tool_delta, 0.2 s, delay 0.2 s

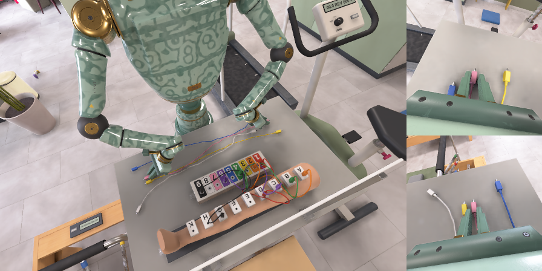R -308 803 320, -63 71 -31, -44 0 90, 12. L 253 809 592, 65 71 27, 38 0 -93, 18. Base. Camera 825, -7 84 54, 100 9 0

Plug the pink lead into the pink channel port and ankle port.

R500501504499500500488 L500500500500500500482 B500500500
